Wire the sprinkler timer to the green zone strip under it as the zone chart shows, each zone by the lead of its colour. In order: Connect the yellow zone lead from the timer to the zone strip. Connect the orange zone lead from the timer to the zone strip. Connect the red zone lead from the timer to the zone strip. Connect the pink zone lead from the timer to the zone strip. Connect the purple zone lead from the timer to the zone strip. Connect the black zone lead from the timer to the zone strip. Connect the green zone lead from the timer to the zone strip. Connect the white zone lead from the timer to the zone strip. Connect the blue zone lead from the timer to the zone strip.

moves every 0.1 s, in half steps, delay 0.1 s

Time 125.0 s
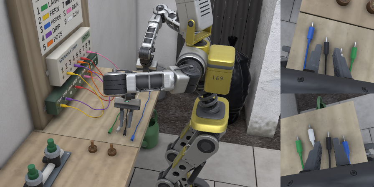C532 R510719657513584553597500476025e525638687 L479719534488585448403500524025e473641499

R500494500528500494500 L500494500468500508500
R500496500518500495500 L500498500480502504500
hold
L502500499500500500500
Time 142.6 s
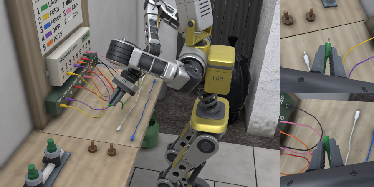C532 R490690629459569560591524534011e514615658 L463693544440570461434484573011e479616507

R446458434493464513500 L466466514507532505500e523502437
R444460435491464512500 L465466515507532505500e522518428
R441460434491466512500 L465468515509532504500
R438462433491466512500 L467468516509532504500
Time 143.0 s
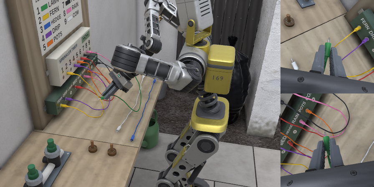C532 R478681615439567543576535554011e515611655 L455686547430569481454477586011e484616493

R435464435491464512500 L468468517509532504500e527528437
R432466439488464511500e496514514 L467470518508532502500e524540439
R428466439487464509500 L464472517508532502500
R421466443487466509500 L464472517508532502500
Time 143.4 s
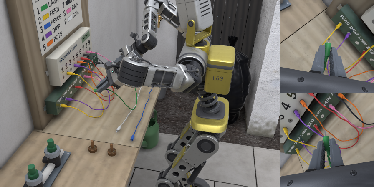C532 R464673601425563520556545569011e515612656 L448679551427568504477470592011e490622479

R413468449488466507500 L463470520510534501500
R407472455488466507500 L461472521510536501500
R400480471487468505500 L457476521509534500500
R397492486487472505500 L454478520509532500500
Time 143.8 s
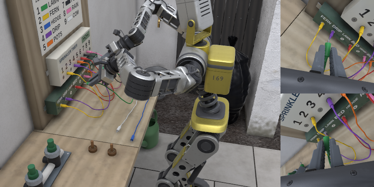C532 R445665589420559494535554576011e513617658 L440673555430566527501463593011e495628471

R404516500490478503500 L446482523509528500500
R421546509492484502500 L444486524507522501500
R454572507 L453492526503512501500e479484525
R483590502498498501500 L463498527500504500500e476480531
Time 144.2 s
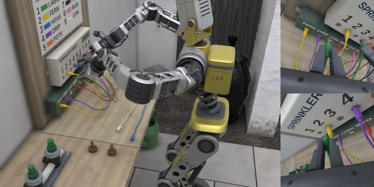C532 R425668588421556476520561577011e508627660 L429669560438564545520457588011e495630471

R498596496 L475500534e474482535
R500596491 L483504539e474484535
R499596489 L483516539
R499592489 L482528535
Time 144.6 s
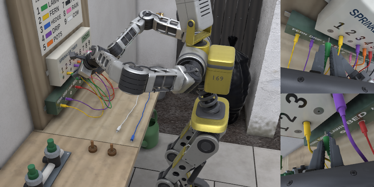C532 R422688587421556475519561577011e505639659 L422669567439564546521458588011e489626478

R501578493 L487538523
R501558497 L491538512
R502530499 L495524503
R500510500
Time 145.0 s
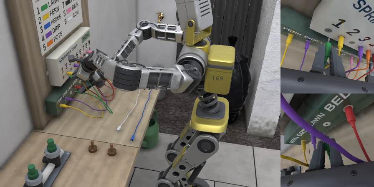C532 R422705585421556475519561577011e503651657 L419676573439564546521457588011e484627484

hold
hold
hold
hold
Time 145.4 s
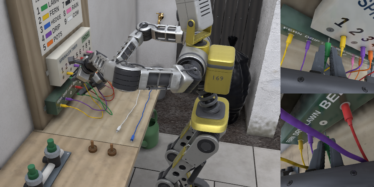C532 R422706586421556475519561577011e503652656 L419677573439564546521457588011e484628484

hold
hold
hold
hold
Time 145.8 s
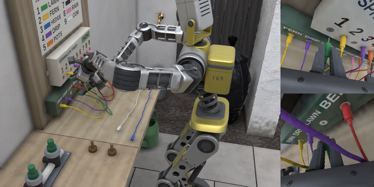C532 R422706585421556475519561577011e503652656 L419677573439564546521457588011e484628484

R492498502 L490502503
R482498505 L482504505501502502500
R481498506 L481502506
R482498505e497492495 L481500503
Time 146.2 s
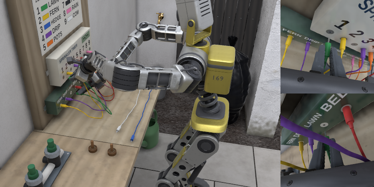C532 R420706586421556475519561577011e503652656 L417677573439564546522457588011e483628485

R484500504e497492495 L484498504
R486500503 L486500503
R487500505 L488500502
R489500504 L486500503
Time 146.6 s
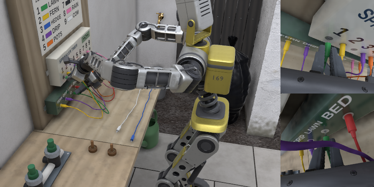C532 R417706587421556475519561577011e502651654 L414677574439564547522457588011e482628486

R490498503
hold
hold
hold
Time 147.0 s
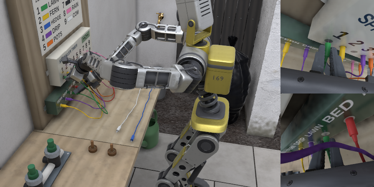C532 R416706587421556475519561577011e502651654 L412677574439564547522457588011e481628487

hold
R493498504 L488500502
R491498505 L480500504
R487498505 L473500505
R485498506 L471500505
R481498508 L475500504
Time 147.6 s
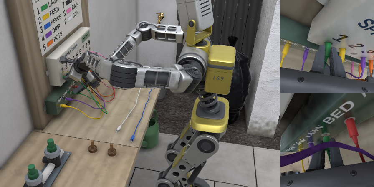C532 R415706587421556475519561577011e502651653 L411677574439564547522457588012e481628489

R477498508
R475498509 L481502503
R474498512 L486502503
hold
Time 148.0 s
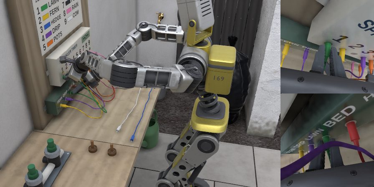C532 R414706588422557474519561577011e501651652 L411677574440565547522457588011e480628489

L486502503
hold
hold
R489498506 L495502503e503492501
R500500500 L503500501e505492497
